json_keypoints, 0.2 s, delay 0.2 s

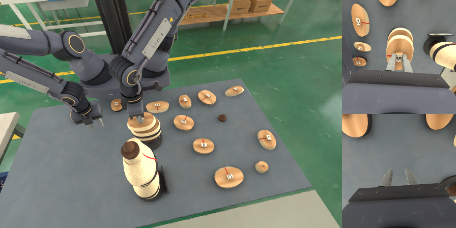R 314 -158 57, 0 0 -100, -16 99 0, 36. L 401 69 190, 1 0 -100, 100 1 1, 17. Base. Camera 761 137 691, -58 9 -81, 17 99 -2
{"right": {"points": [313.7, -158.5, 176.8, 318.5, -186.0, 56.8, 309.4, -130.7, 56.9]}, "left": {"points": [400.1, 68.7, 310.0, 419.4, 69.0, 190.1, 382.4, 68.5, 189.8]}, "base": [0.0, 0.0, 0.000]}

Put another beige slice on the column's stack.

{"right": {"points": [314.5, -157.3, 176.0, 319.3, -184.9, 56.0, 310.2, -129.5, 56.0]}, "left": {"points": [400.1, 70.3, 310.4, 411.0, 70.5, 190.4, 390.9, 70.2, 190.3]}, "base": [0.2, 0.2, 0.001]}
